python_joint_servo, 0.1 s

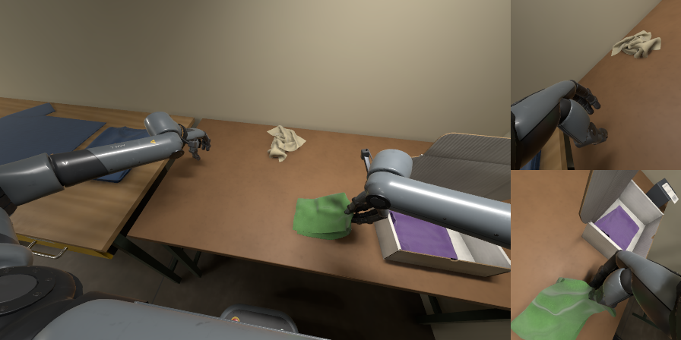R joints 46 82 -64 131 70 -85 152, 455 -247 99, 0 45 -89, 1 -89 -45, 0, tips 15 36 124, 24 52 125, 6 52 125, -13 48 121. L joints 41 77 -58 106 53 -41 41, 628 304 117, 4 -1 -100, -98 20 -4, 40, tips 17 -19 123, 26 -75 125, 6 -75 125, -15 -75 121. Torso joints 712. Base. Head 9 49. Camera 127 12 624, 65 10 -75, 15 -99 0
right.servo_j([0.803, 1.424, -1.112, 2.292, 1.227, -1.479, 2.651])
right.gripper.move(0.000)
right.move_thumb(0.015, 0.036, 0.124)
right.move_index(0.024, 0.052, 0.125)
right.move_middle(0.006, 0.052, 0.125)
right.move_ring(-0.013, 0.048, 0.121)
left.servo_j([0.723, 1.342, -1.010, 1.848, 0.934, -0.710, 0.711])
left.gripper.move(0.040)
left.move_thumb(0.017, -0.019, 0.123)
left.move_index(0.026, -0.075, 0.125)
left.move_middle(0.006, -0.075, 0.125)
left.move_ring(-0.015, -0.075, 0.121)
torso.move(0.712)
base.move(0.000, 0.000, 0.000)
head.move(0.151, 0.852)

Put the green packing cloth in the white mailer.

right.servo_j([0.778, 1.453, -1.120, 2.284, 1.198, -1.453, 2.628])
right.move_thumb(0.018, 0.056, 0.117)
right.move_index(0.023, 0.041, 0.120)
right.move_middle(0.006, 0.046, 0.122)
right.move_ring(-0.012, 0.048, 0.121)
left.move_thumb(0.017, -0.018, 0.123)
left.move_middle(0.006, -0.075, 0.124)
